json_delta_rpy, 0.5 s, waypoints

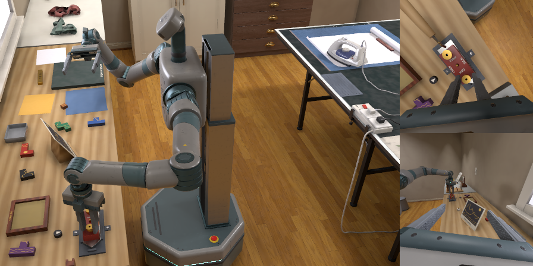R 489 -197 1082, 23 95 -23, 96 -26 -11, 128. L 457 581 869, 0 0 -100, -90 45 0, 36. Base. Camera 281 1664 2016, -15 -80 -58, -98 18 1

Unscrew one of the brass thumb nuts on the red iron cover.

{"right": {"position": {"x": -0.1, "y": -0.2, "z": 0.0}, "rotation": {"roll": 0.1, "pitch": 0.0, "yaw": 0.0}}, "left": {"position": {"x": -0.4, "y": -0.7, "z": 0.6}, "rotation": {"roll": -0.1, "pitch": 0.0, "yaw": -18.8}, "grip": 0.11}, "base": {"forward": 0.0, "left": 0.2, "turn_left": 0.0}}
